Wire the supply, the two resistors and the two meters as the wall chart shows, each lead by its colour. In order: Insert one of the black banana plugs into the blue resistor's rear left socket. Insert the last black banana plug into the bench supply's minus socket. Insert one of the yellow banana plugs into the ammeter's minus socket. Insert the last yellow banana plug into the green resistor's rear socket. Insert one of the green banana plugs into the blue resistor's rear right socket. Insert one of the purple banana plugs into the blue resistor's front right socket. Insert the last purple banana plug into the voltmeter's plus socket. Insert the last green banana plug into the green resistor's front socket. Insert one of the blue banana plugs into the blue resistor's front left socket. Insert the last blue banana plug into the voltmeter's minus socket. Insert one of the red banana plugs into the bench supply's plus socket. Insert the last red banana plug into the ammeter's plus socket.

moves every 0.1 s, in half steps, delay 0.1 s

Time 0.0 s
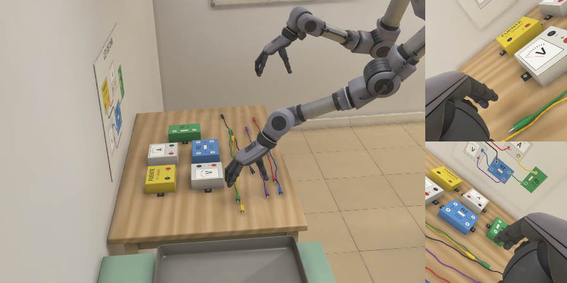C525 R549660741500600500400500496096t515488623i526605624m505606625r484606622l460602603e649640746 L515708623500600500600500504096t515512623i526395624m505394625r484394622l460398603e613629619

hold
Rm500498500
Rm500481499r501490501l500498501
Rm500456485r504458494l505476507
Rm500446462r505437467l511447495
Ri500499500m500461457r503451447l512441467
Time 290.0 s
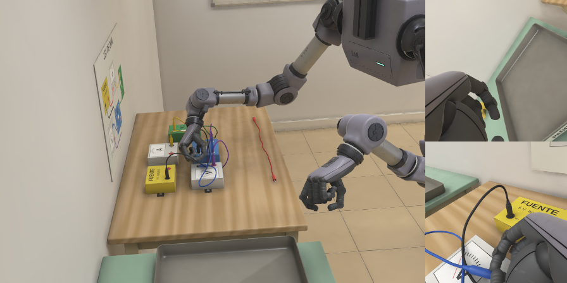C525 R476714669546572448416517448000t515540608i521550609m505544568r488541560l473539555e554670719 L556677521496590457598512514010t515471608i522436610m505457574r489460566l473462559e642682571

R497500542500508500500i500499499 B496501520
R498500540500508500500 B496501518
R498500534500508500500 B496501517
R499500531500506500500i500498499 B496501515
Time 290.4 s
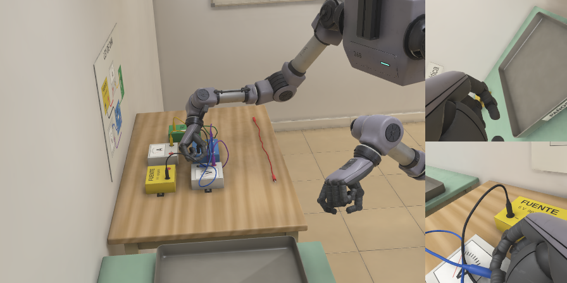C525 R476714669547572448416517448000t515540608i521550609m505544568r488541560l473539555e553668723 L566677518498590457597512520010t515471608i522436610m505457574r489460566l473462559e649682572

R499500528500504500500 B497501513
R497500522500504500500 B498501511
R498500517500504500500 B499501508
R499500511 B499501506
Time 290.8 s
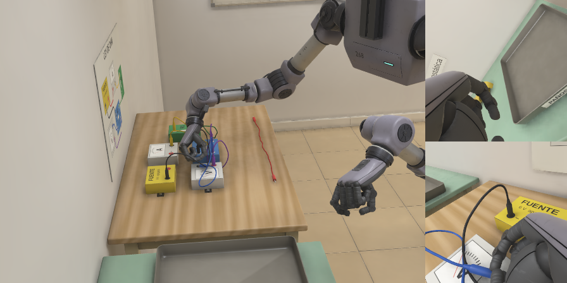C525 R476714669547572448416517448000t515540608i521550609m505544568r488541560l473539555e553667725 L573677515500590456596512524010t515471608i522436610m505457574r489460566l473462559e653682573

R500500507
hold
hold
hold
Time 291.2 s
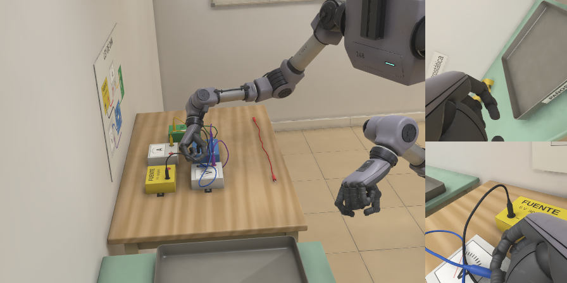C525 R476714669547571448416517448000t515540608i521550609m505544568r488541560l473539555e552666726 L575677515501590456596512525010t515471608i522436610m505457574r489460566l473462559e654682573

hold
R499494498508502507500
R499488498517502515500t500499499i500501499m500500501r500500501l500500501
R499488496526504523500t500494500i501508500m500499504r500499503l500499503
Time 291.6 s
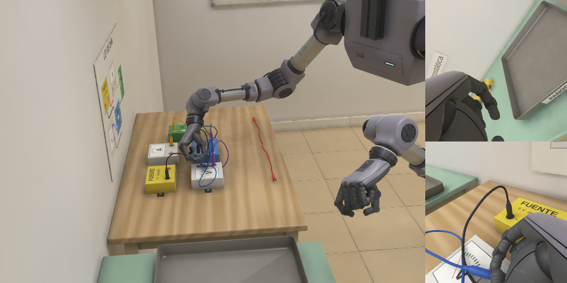C525 R476714669544575450415516449000t515540608i521550609m505544568r488541560l473539555e553666726 L575677515501590456596512525010t515471608i522436610m505457574r489460566l473462559e654682573

R500488493532504528500t500490501i501513501m500500505r500499505l500499504
R501490489536504530500t500491501i501511501m500500505
R503492488538506534500l500500502
R503496485538506534500r500500501
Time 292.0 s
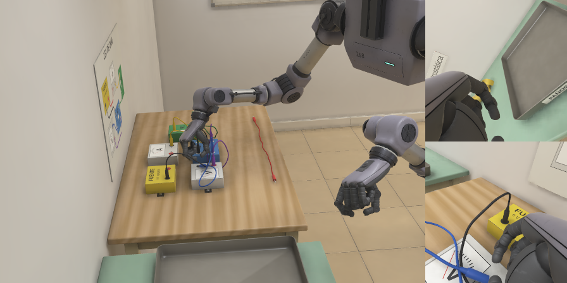C525 R475712668525592469411509455008t515531609i522563610m505544574r489540565l473538559e560671724 L575677515501590456596512525010t515471608i522436610m505457574r489460566l473462559e654682573

R506498485540506535500t501500500i500499500
R505498484540506535500i500499500
R508500484540506535500
R508502484540506532500
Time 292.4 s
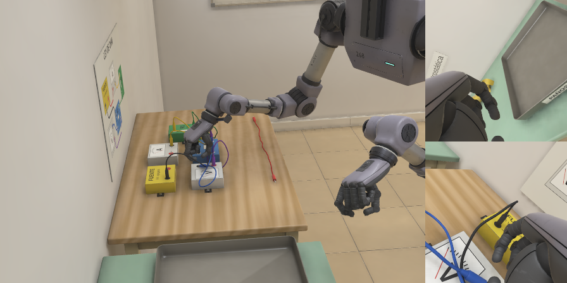C525 R475711666499600496408497461008t516530609i522563610m505544574r489540566l473538560e569680710 L575677515501590456596512525010t515471608i522436610m505457574r489460566l473462559e654682573

R509504485540506532500
R509504485538506534500
R511506489536504530500
R510508493528502524500
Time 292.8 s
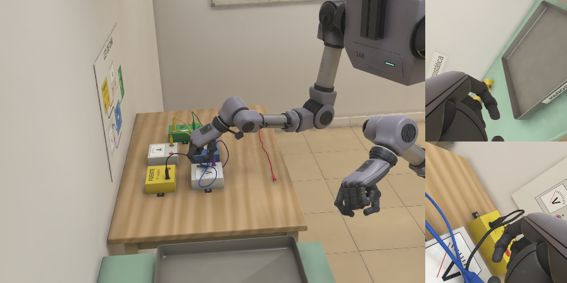C525 R476711664476594523408486463008t516530609i522563610m505544574r489540566l473538560e582684692 L575677514501590456596511525010t515471608i522436610m505457574r489460566l473462559e654682573

R508508497521502517500
R504504499
hold
R500502500501500502500
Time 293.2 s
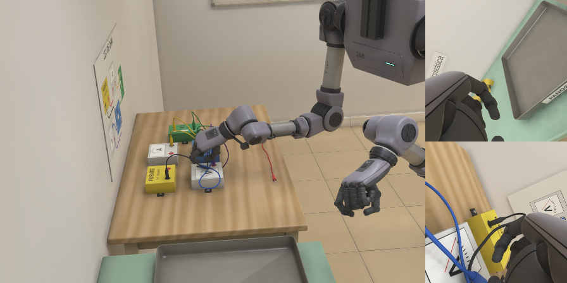C525 R477712664467588535410481462008t516530608i522563610m505544574r489540566l473538560e588685686 L575677515501590456596512525010t515471608i522436610m505457574r489460566l473462559e654682573

hold
Rt499499500
hold
hold
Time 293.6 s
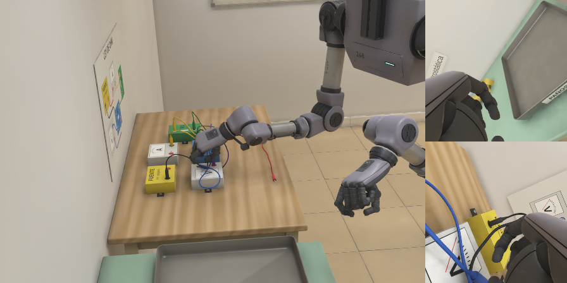C525 R477712664467588535410481462008t515530608i522563610m505544574r489540566l473538560e589685685 L575677515501590456596512525010t515471608i522436610m505457574r489460566l473462559e654682573

hold
Rt501500500
hold
R502508499509496498500
R506518498520492500500
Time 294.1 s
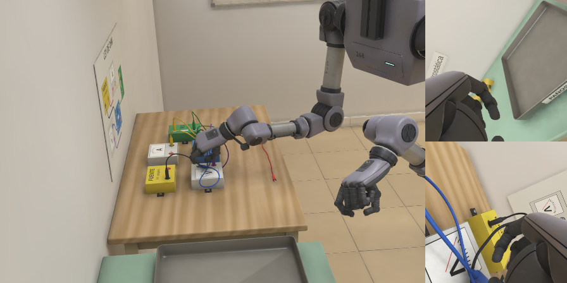C525 R477712664467588535410481462009t516529608i522563610m505544574r489540566l473538560e589685685 L575677515501590456596512525010t515471608i522436610m505457574r489460566l473462559e654682573

R508524497523492500500
R507528500522494499500
R503522500513496500500t499499500
R501514502
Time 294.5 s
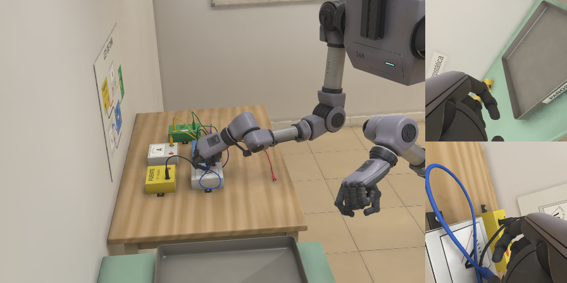C525 R478716664465582546412488455008t516531608i522563610m505544574r489540566l473538560e590685683 L575677514501590456596512525010t515471608i522436610m505457574r489460566l473462559e654682573

R501508502
hold
hold
R500504503t499498501
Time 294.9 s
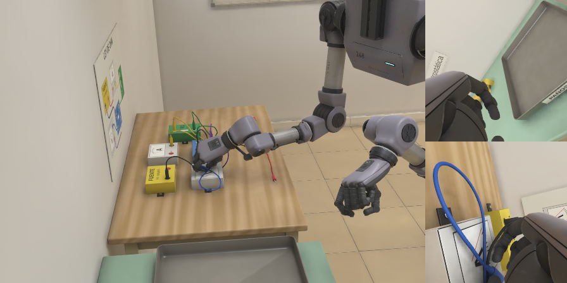C525 R478718663465581547412488454007t516531608i522563610m505544574r489540566l473538560e590685683 L575677514501590456596512525010t515471608i522436610m505457574r489460566l473462559e654682573

R498506504t499501501i500498500
Rt500504501i500495500
R498506504i499495500
Ri499495500
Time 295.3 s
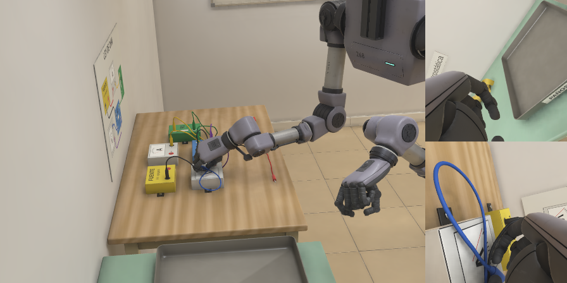C525 R478718664465581547412488454004t515533608i522559610m505544574r489540566l473538560e590685683 L575677514501590456596512525010t515471608i522436610m505457574r489460566l473462559e654682573

Rt500502501i499495500
Ri500500499
Rt501501499i500496498m500500499l500500499
Rt501505497i499493496m500500497r500500497l500500497
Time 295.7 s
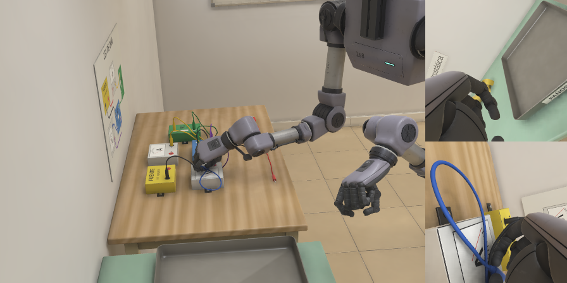C525 R478718664465581547412488454001t515534608i522557610m505544574r489540566l473538560e590685683 L575677515501590456596512525010t515471608i522436610m505457574r489460566l473462559e654682573

Rt502507496i499490495
Rt502507497m500500497r500500497l500500498
Rm500500497r500500497l500500498
Rm500500497l500500498
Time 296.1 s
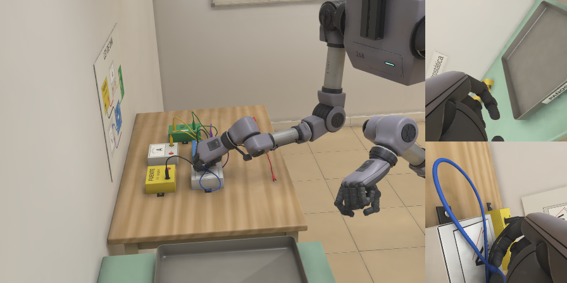C525 R478718664464581547412488454000t515534607i522555609m505544571r489540563l473538557e590685683 L575677515501590456596512525010t515471608i522436610m505457574r489460566l473462559e654682573

Rm500500497r500500497l500500498
Rm500500497r500501497l500500498
hold
Rm500500497r500501497l500501498
hold
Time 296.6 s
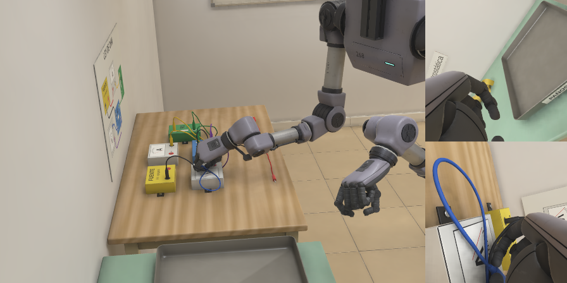C525 R478718664464581547412488454000t515534607i522555609m505544567r488541558l473538554e590685683 L575677515501590456596512525010t515471608i522436610m505457574r489460566l473462559e654682573

hold
Rm500501498r500501499l500501499
hold
hold
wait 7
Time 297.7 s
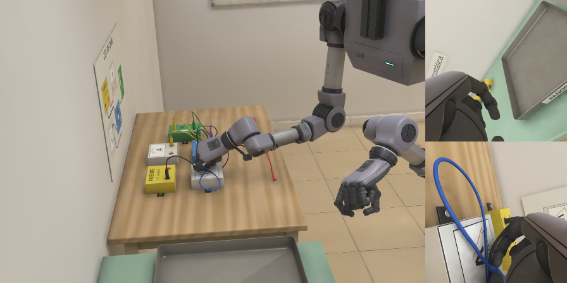C525 R478718664464581547412488454001t515534607i522555609m505545563r488543556l472540552e590685683 L575677515501590456596512525010t515471608i522436610m505457574r489460566l473462559e654682573

hold
hold
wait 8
R500492500494500492500t502509497i499491495l500501499
R497482500486500485500t502512495i499488493
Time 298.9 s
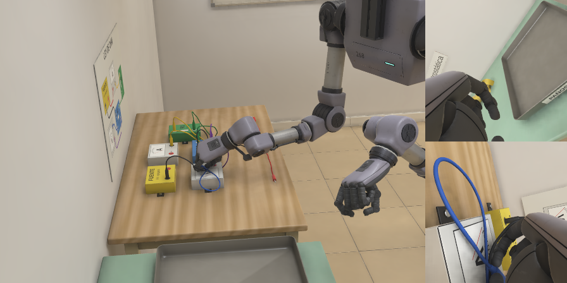C525 R478718664465581547412489454001t515534607i522555609m505545563r488543556l472540552e590685683 L575677515501590456596512525010t515471608i522436610m505457574r489460566l473462559e654682573

R493476500478498481500t502511496i499489494
R494476502472498476500t502507498i500492496
R495480504472500474500t502509497i499491495
R495484504472500474500t502508497i499492495
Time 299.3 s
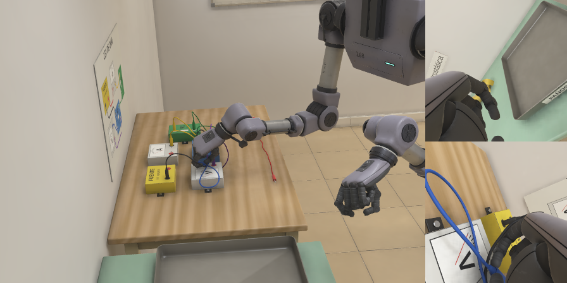C525 R477715664478592531411494455000t515534608i522555610m505545563r488543556l472541551e584684686 L575677515501590456596512525010t515471608i522436610m505457574r489460566l473462559e654682573

R494486505470500475500t502509496i499490494
R495486506470500475500t502508497i499491495
R495486506472500474500t502509496i499490494
R496488505471498472500t502511495i499489493
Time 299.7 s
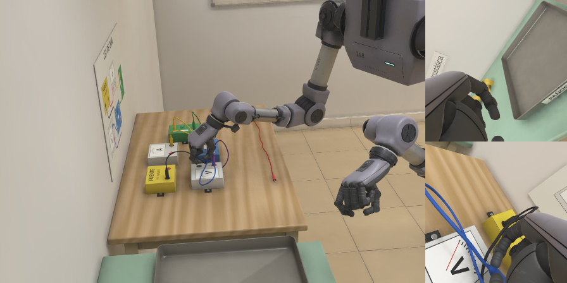C525 R477712664496599512411502455000t514535608i522555610m505545563r488543556l472541551e575683696 L575677515501590456596512525010t515471608i522436610m505457574r489460566l473462559e654682573

R495488506469498473500t502512494i499488492
R496490508470500475500t503513494i499487492
R496492508470500475500t503514493i499486491
R493492508470500475500
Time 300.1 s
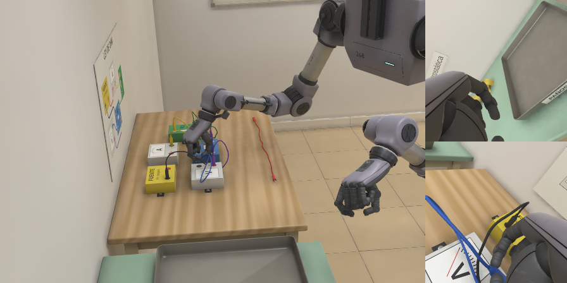C525 R477710664516598491412509453000t514535608i522555610m505545563r488543556l472541551e565678709 L575677515501590456596512525010t515471608i522436610m505457574r489460566l473462559e654682573

R492492509470500475500t503513494i499487492
R492494509470500475500t504514494i499486491
R495496509470500475500
R496500511472500474500t504512494i499487491
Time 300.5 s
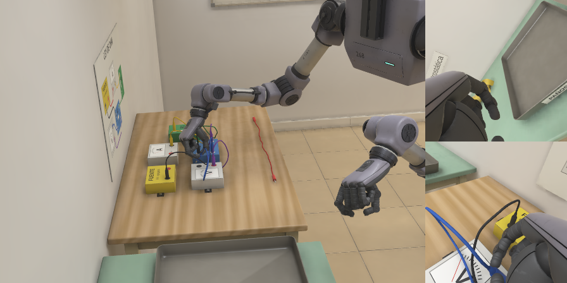C525 R476708665534589471415516450000t513535608i522555611m505545563r488543556l472541551e557672719 L575677515501590456596512525010t515471608i522436610m505457574r489460566l473462559e654682573

R494504512472500474500t504514493i499486490
R493504510470500475500t503510495i499489493
R493504510470500475500t503506497i500493495r500501500
R495506509472500476500t503508496i499491494
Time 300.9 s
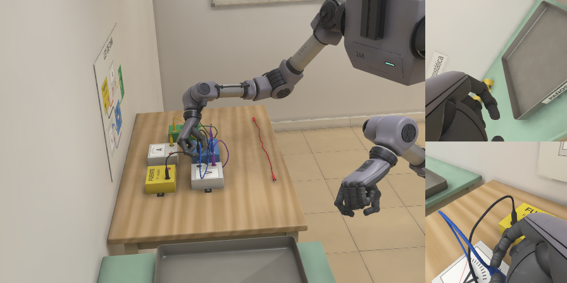C525 R476708667549574454418521446000t514535608i522555611m505545563r488543556l472541551e551666724 L575677515501590456596512525010t515471608i522436610m505457574r489460566l473462559e654682573

R495506509476500478500t503506497i500493495
R498506507482500483500
R500504503490500490500t502508497i499492495
R500502500t501507497i499493496
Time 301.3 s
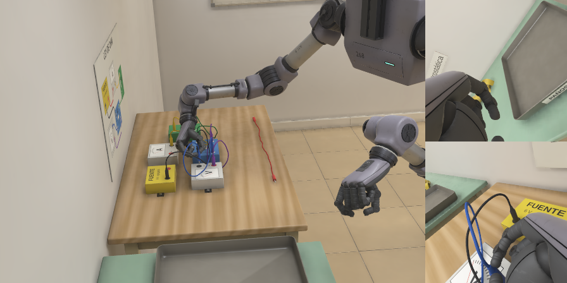C525 R475709668559557443422524442000t515534608i522555610m505545563r488543556l472541551e545662722 L575677515501590456596512525010t515471608i522436610m505457574r489460566l473462559e654682573

hold
hold
hold
hold
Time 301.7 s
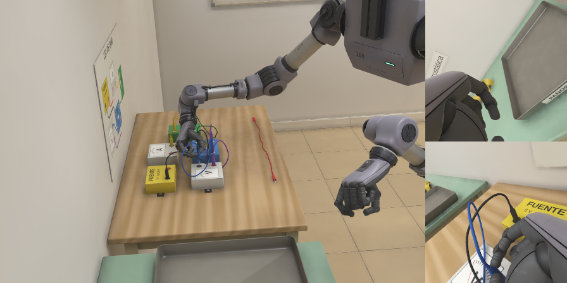C525 R475709668559557443422524442000t514534608i522555610m505545563r488543556l472541551e545662722 L575677515501590456596512525010t515471608i522436610m505457574r489460566l473462559e654682573

R498502501496500498500
R498504501494500495500
R498504501
R500504500499500498500
